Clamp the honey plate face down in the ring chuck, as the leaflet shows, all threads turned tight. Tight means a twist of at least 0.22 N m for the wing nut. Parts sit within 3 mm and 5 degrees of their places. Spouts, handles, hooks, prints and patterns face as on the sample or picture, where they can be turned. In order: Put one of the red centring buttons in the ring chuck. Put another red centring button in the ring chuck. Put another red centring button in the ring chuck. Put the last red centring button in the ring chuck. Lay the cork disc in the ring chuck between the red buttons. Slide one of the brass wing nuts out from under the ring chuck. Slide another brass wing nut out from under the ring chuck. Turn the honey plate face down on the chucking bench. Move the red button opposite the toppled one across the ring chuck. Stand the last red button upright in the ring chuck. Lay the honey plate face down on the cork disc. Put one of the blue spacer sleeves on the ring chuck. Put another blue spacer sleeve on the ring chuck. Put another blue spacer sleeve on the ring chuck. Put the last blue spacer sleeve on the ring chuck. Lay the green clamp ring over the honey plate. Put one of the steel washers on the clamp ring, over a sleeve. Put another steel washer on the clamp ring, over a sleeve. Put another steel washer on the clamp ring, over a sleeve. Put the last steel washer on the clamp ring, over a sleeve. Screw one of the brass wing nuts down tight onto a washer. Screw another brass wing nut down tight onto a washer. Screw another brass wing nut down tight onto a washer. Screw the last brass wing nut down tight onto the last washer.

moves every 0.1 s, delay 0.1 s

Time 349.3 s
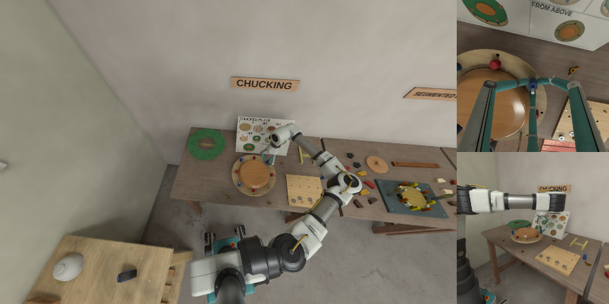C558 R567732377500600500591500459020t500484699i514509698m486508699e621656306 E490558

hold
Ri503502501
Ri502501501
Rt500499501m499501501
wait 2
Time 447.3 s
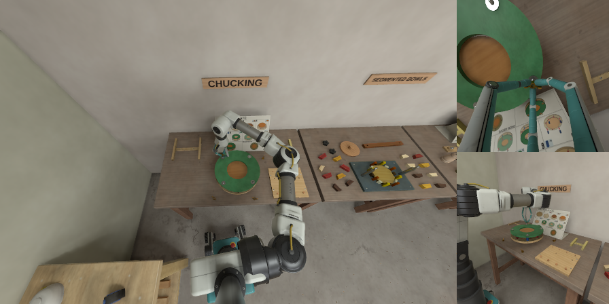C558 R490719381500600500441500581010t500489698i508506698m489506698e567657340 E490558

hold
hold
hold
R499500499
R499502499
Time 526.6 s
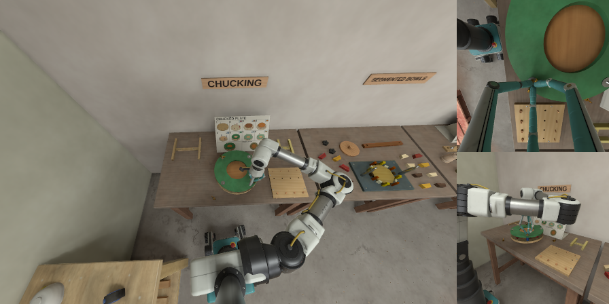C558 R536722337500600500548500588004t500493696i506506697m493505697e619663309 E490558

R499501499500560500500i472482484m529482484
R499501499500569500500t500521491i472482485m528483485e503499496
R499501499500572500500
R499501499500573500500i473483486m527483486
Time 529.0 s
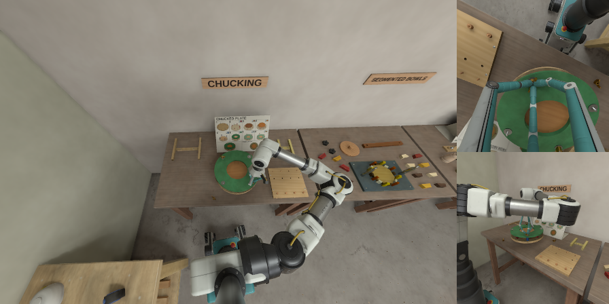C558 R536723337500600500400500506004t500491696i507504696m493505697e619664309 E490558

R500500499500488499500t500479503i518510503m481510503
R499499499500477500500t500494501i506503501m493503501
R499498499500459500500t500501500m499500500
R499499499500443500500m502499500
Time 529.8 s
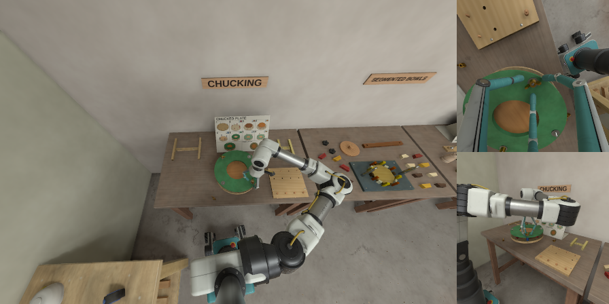C558 R537723337500600499430500429047t500471699i526515700m475515700e619665309 E490558

R499499499500423500500
R499499499500423500500
R499498499500423501500
R499498498500423501500e504497496
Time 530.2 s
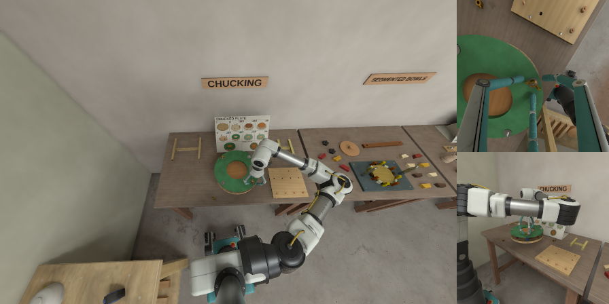C558 R537723337500600499505499400047t500471699i526515700m475515700e619665309 E490558

R499499498500424501500
R499499499501424500500
R499499499501424500500
R499499499501423500500
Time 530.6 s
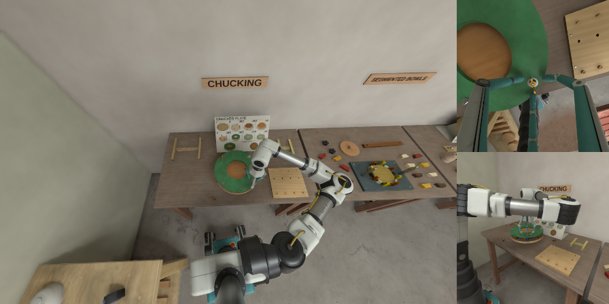C558 R537723337500600500577500436047t500471699i526515700m475515700e619664309 E490558

R499499498500423500500
R499499499500423500500e503497497
R499498499500423500500
R498498499500426500500t500503500i497498500m503498500
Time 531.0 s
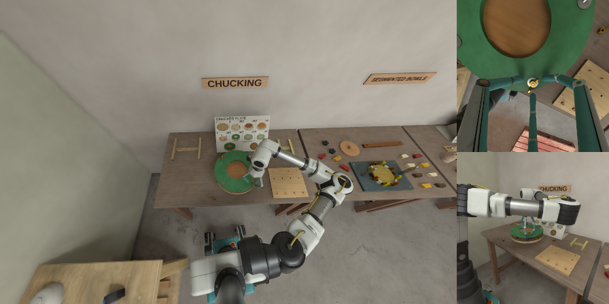C558 R536723337500600500599500514047t500471699i526515700m475515700e619664309 E490558

R496497495500439500500t500508500i492496500m508495500
R494495492500455500500t500503500i496498499m504498499
R494495493500473500500t500512497i484491495m516491495
Rt500503500i497498500m503498500
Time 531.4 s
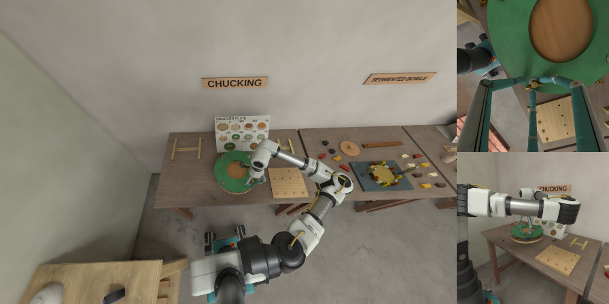C558 R536722336500600500571500571034t500476699i520512699m481511699e618663309 E490558

Rt500504501i498499501m502499501
Rt500503500i497498500m503498500
Rt500516494i480488492m520489492
R499499498t500499500i501500500m499501500
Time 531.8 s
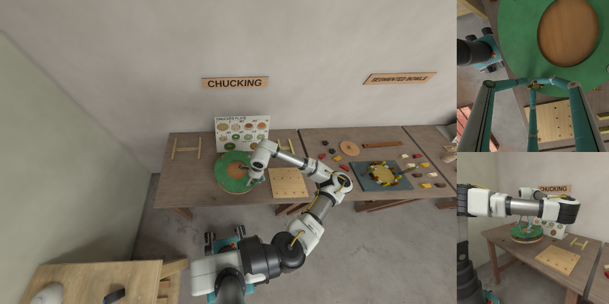C558 R535722336500600500565500576018t500484699i513508698m488507698e618663310 E490558

R499499499500504500500t500495502i507504503m494503502
R497499500500523500500m491504503
R496499502500545500500m495502501
R497499503500564500500m499500500
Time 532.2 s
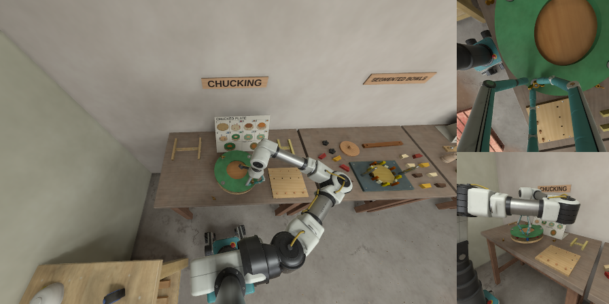C558 R535722336500600500573500568024t500482699i515509699m483509700e618663310 E490558

R498499504500572500500m501500500e500499499
R499499504500575500500e501498498
R500499504500576500500e501498498
R501499504500577500500i499503500e502499497
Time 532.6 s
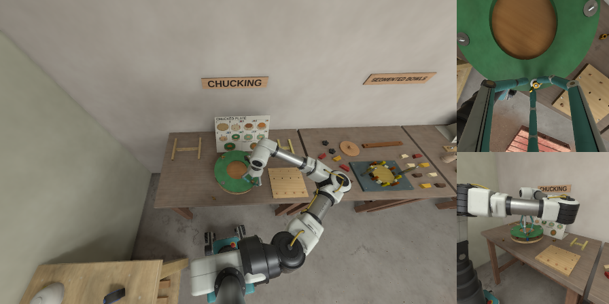C558 R534722337500600500600500499025t500482699i517507700m483511700e617664311 E490558

R502499503500577500500m502498499
R503499503500577499500i498504500
R504499502500577499500i498505500m502497499
R504499501500577499500i498506500
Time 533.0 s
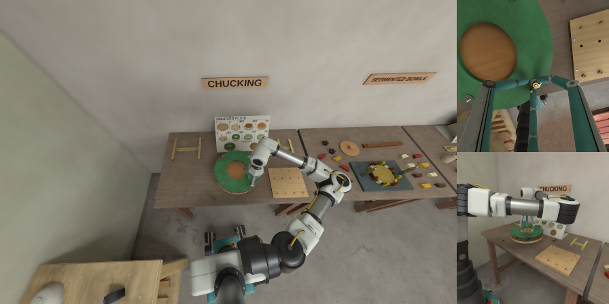C558 R535722339500600500567500426025t500482699i517506699m483511700e618664310 E490558

R504499500500575500500i498507500m503496499
R504499498500566500500i498508500m503495499
R503499498500555500500m503494499e505497494
R502499497500546499500i497511501m503492499
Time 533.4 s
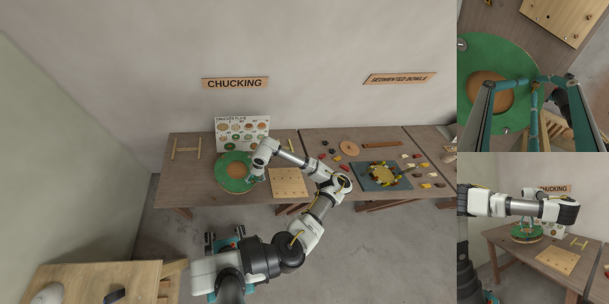C558 R537722339500600500495499400025t500482699i517504699m483513700e618664309 E490558

R501499497500541499500i497512501m504491498
R501499497500533499500i498514501m504489498
R500499497500525500500i498515502m504488498
R499499497500518500500i498516502m504486498
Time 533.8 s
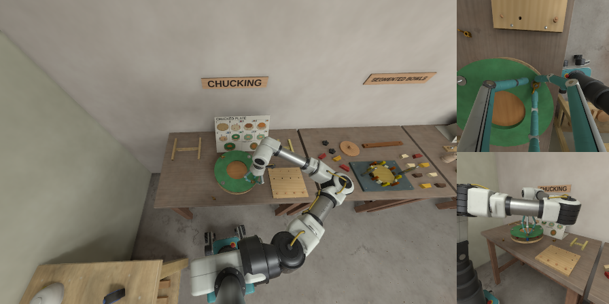C558 R538722339500600499455500411026t500482699i516502698m483515700e619664308 E490558

R499499498500515500500i498518502m505485497
R499499498500514500500i498519502m505484497
R499499498501514500500i499521501m506483496
R499499498501514500500i499522501m506481496
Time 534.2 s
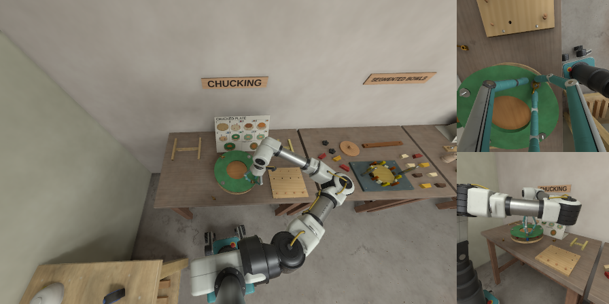C558 R538722339500600499441499419026t500482699i516502699m483515700e619664308 E490558

R499499498501514499500i499523501m506480496
R498499498500514499500i499524501m506479495
R498499498500514499500i498525502m507478495
R499499498500514500500i498526502m507477495
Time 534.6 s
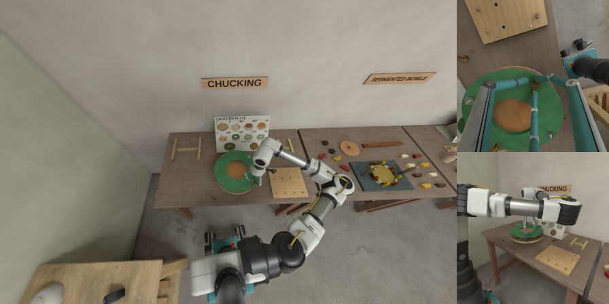C558 R538722339500600500430500428026t500482699i517502698m483515700e619664308 E490558

R499499498500514500500i498527502m507476495
R499499499500497500500i498528501m507475494
Ri498530501m507474494
Ri497531501m508473493
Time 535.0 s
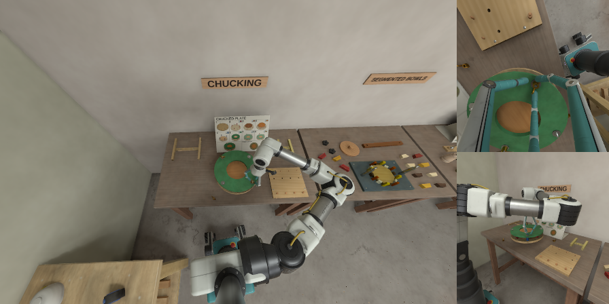C558 R538722338500600500425500433026t500482699i517503699m483514700e619664308 E490558

Ri497532501m508473493
Ri497532501m509472493
Ri497533500
Rt500498500i498534500m508472492
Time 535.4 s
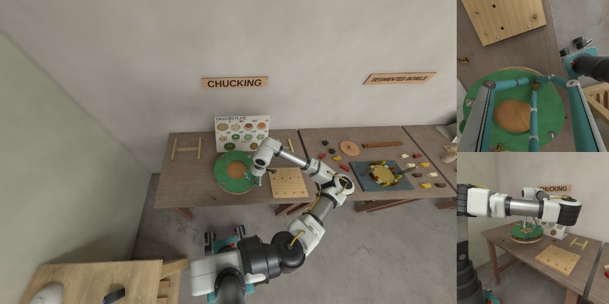C558 R538722339500600500429500429026t500482699i517505699m482513700e619664308 E490558

R498499499500497500500t500497500i499535500
R498499499500492500500i499536500
R498499499500487500500i499537500m507473492
R498499499501485500500m507473492
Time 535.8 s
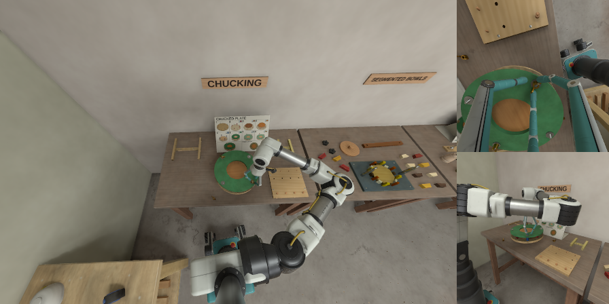C558 R538722339500600499434499425028t500479699i518507699m482511700e619664308 E490558

R498499499501485500500
R498498499501486500500
R498491499500490499500i500534499
R497482499500494499500t500498500i502534499m506477492
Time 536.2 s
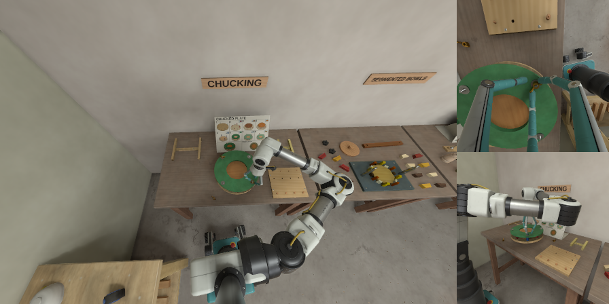C558 R538722339500600500448500415028t500479699i517511699m482509699e619664308 E490558

R492476497500491500500t500496500i506533499m503479493
R485474494500484500500t500496500i505530498m503480493
R480484493500474500500i503483501m501499499
R474495491500466500500i500472501m494515505
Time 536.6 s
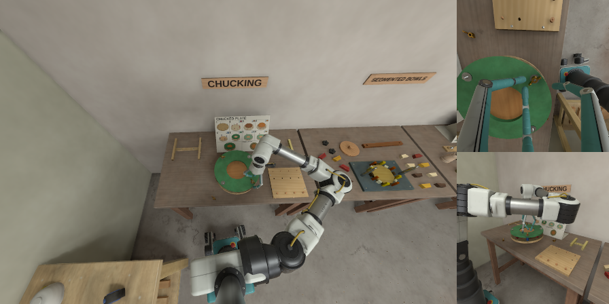C558 R536716338500600500459500409051t500475699i522545698m484489693e617663311 E490558

R469501490500461500500i498474501m493519506e482502518
R468504489500459500500i499486500m496517504
R468505489500459500500i500494500m499510502
R468505489500459500500m500505501
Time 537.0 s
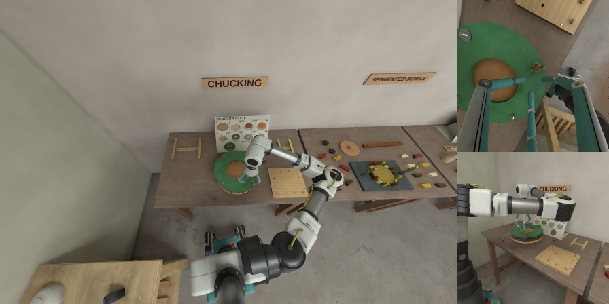C558 R527716336501600500499500400037t500475699i522515700m478509699e611663317 E490558

R468505488500458500500
R467505488500458500500
R467506488500458500500e477500517
R467506489500459500500e478492516
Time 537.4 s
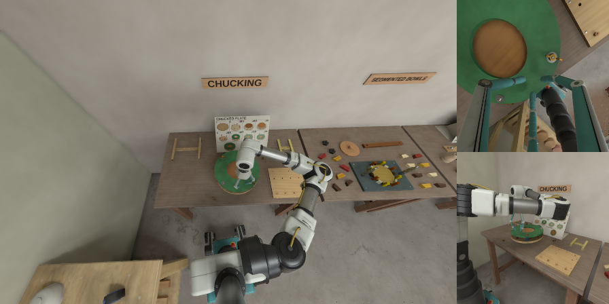C558 R517718332501600500544499410038t500475699i522513700m478512700e603665323 E490558

R468505489500459500500e479491515
R468505489500459501500e477495514
R468506488500458501500
R468506489500458501500
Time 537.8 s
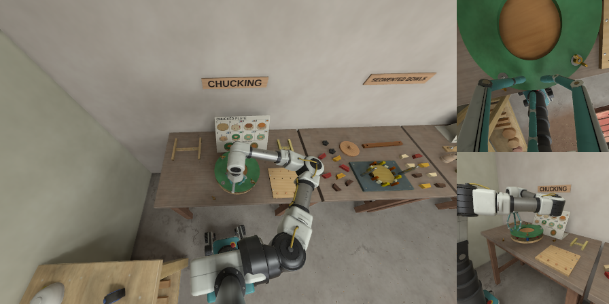C558 R507721329501600500578499438038t500475699i522513700m478512700e594663329 E490558

R468505489500458500500
R468505489500458500500
R468505488500458500500
R468506488500458500500
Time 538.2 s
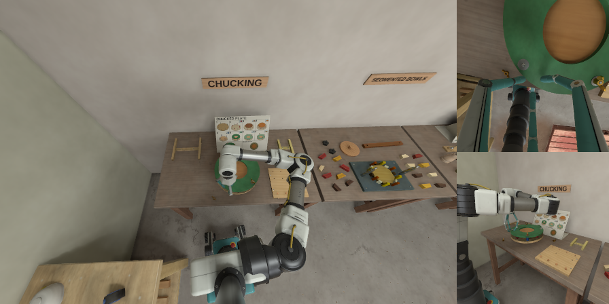C558 R498722326501600500598499479038t500475699i522513700m478512700e585664334 E490558

R468506488500459500500
R468506489500459500500
R467506489500459500500
R467508489500458501500
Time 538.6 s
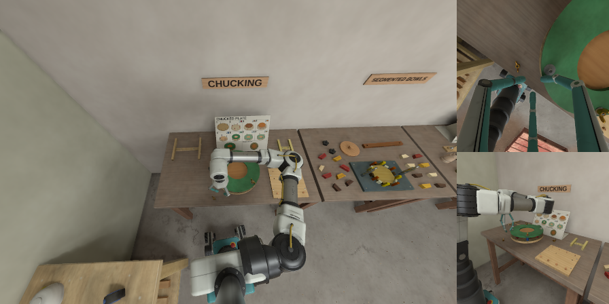C558 R488725323501600500597499524038t500475699i522513700m478512700e574665338 E490558

R468512489500459501500
R470518489500460500500
R476522491500468500500
R483523493500478500500
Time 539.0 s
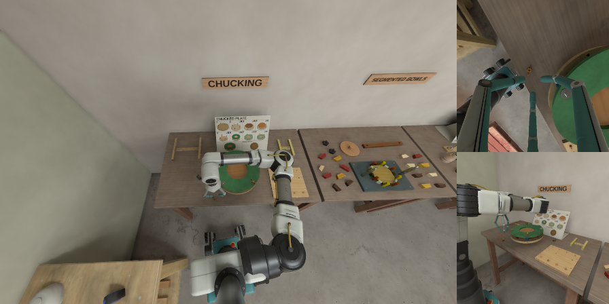C558 R478729320501600500577499564038t500475699i522513700m478512700e564667340 E490558

R491518496
hold
hold
hold
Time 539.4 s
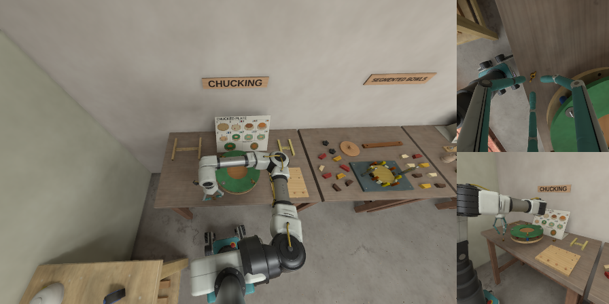C558 R475734318500600500567500574038t500475699i522513700m478512700e560670340 E490558

hold
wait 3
R500507499
R500516499500499500500
R500526499
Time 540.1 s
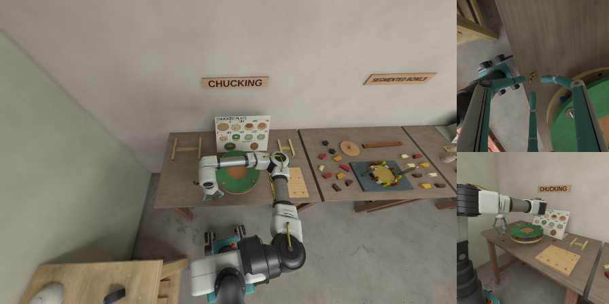C558 R476735319500600500567500574038t500475699i522513700m478512700e561670340 E490558

R500530499
R500531499
R500529499
R499525499
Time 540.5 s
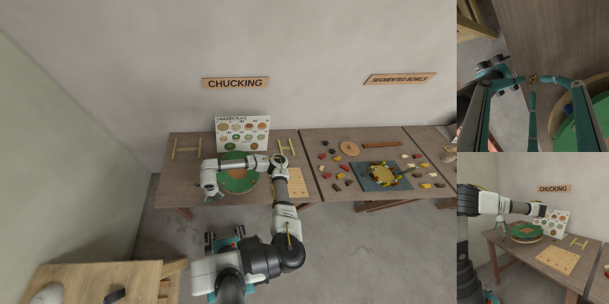C558 R476744319500600500567500574038t500475699i522513700m478512700e562675339 E490558

R499521499
R499514499
hold
hold
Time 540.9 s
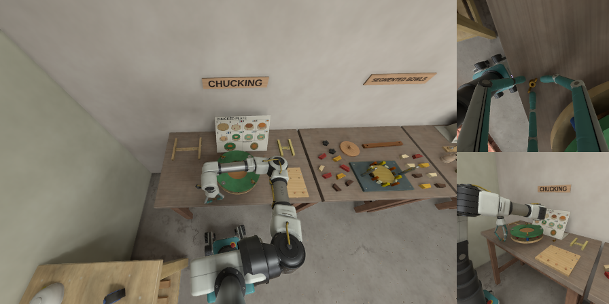C558 R476751319500600500567500574038t500475699i522513700m478512700e562679338 E490558

Rt500502500i498498500m503499500
Rt500508500i493495500m508496500
Rt500512500i490494500m510494500
Rt500511500i490494500m510494500
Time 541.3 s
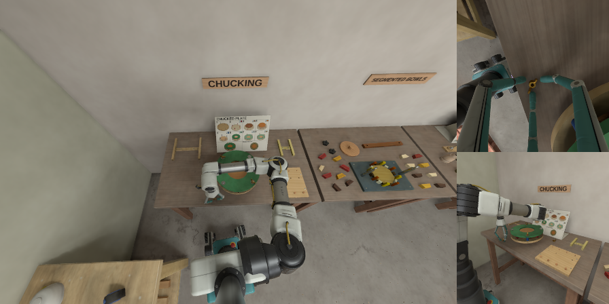C558 R476751319500600500567500574034t500477699i521512699m480512699e562679338 E490558

Rt500503499i495497499m505497499
Rt500509497i488493496m513493496
Rt500515494i481489492m519489492
Rt500516494i482489492m519489492
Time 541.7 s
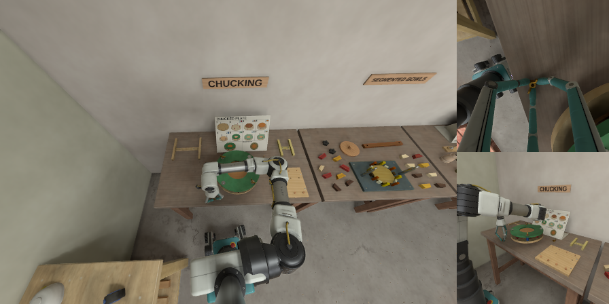C558 R476752319500600500567500574014t500486699i511507698m489507699e562679338 E490558

hold
Rt500514495i484490493m517488492
hold
hold
R500490499
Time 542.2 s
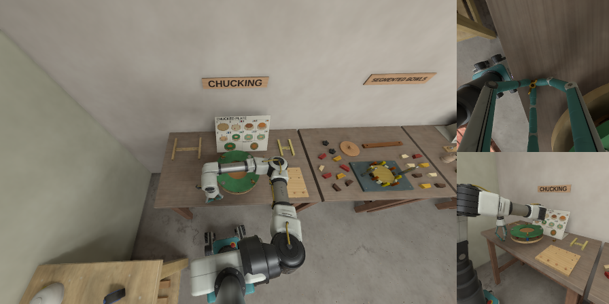C558 R476752319500600500567500574010t500488698i509506698m490506698e562679338 E490558

R500480499
R499464499
R499453499500499500500
R501447502500492500500
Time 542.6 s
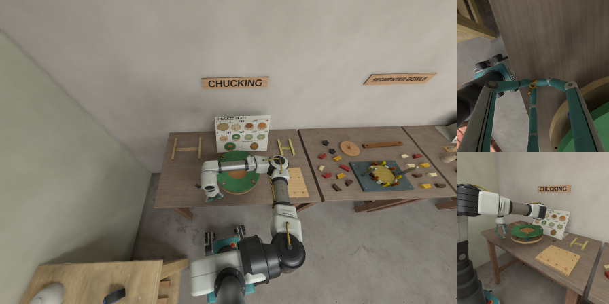C558 R476745319500600500567500574010t500488698i509506698m490506698e562677338 E490558

R504447505500483500500m516487492
R508455508500473500500
R510463511500465500500
R511473512500461500500
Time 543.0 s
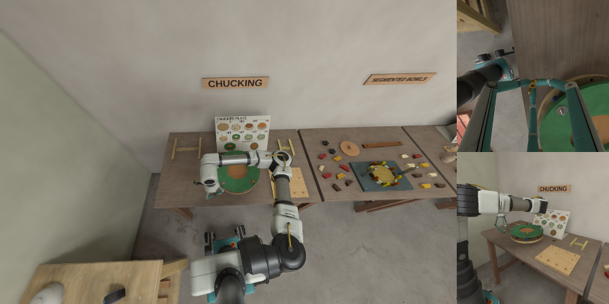C558 R477730321500600500552500586010t500488698i509506698m490506698e563668340 E490558

R511478514500459500500
R511483514500459499500
R511484514500459499500
R511486514500458499500
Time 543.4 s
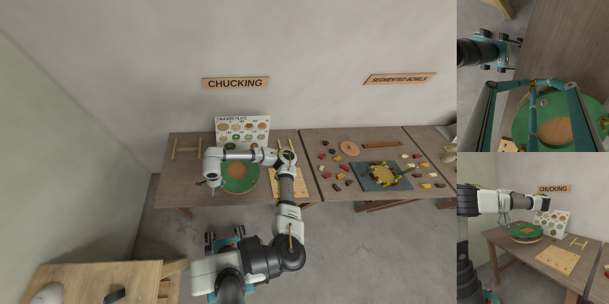C558 R481723325500600500510500599010t500488698i509506698m490506698e567663340 E490558

R511486514501458500500
R511486514501458500500
R511486513500459500500i485490493m516486492
R511486513500459500500
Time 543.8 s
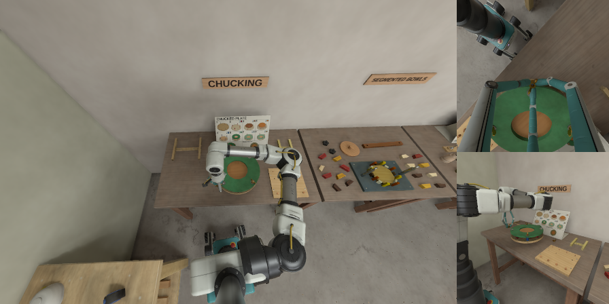C558 R485719330500600501466499594010t500488698i509506698m490506698e571660339 E490558

R511486514500459500500e515491496
R511486514501458500500e514490496
R511486513501459500500
R510487512500463500500
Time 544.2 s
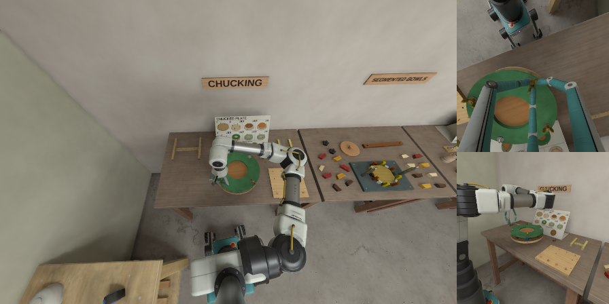C558 R488715334499600500428499570010t500488698i509506698m490506698e575657338 E490558

R508489510500469499500
R505492506500479499500
hold
hold
